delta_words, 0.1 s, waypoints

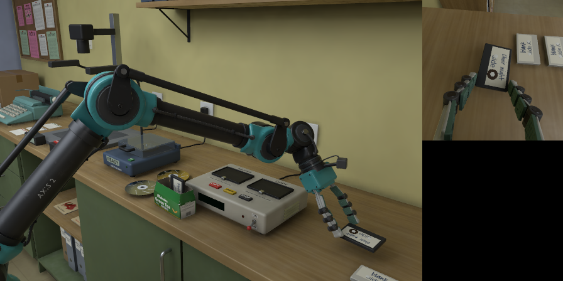R 346 493 839, 46 79 -40, -75 11 -65, 63. Camera 555, 0 30 95, 100 0 0

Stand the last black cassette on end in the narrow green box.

R left 70 up 70 away 20 tipaway 17 cw 11 tipright 12 close 5
